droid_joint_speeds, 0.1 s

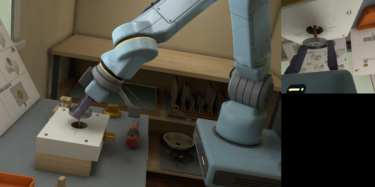R joints -55 32 -17 101 -31 30 52, 532 346 124, 51 2 -86, -3 100 1, 51. Torso joints 488. Camera 413 990 411, -1 -95 -33, -99 -4 16

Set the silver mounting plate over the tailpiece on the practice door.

[-0.03, 0.11, -0.04, 0.05, 0.02, -0.10, 0.11, 0.42, 0.000]
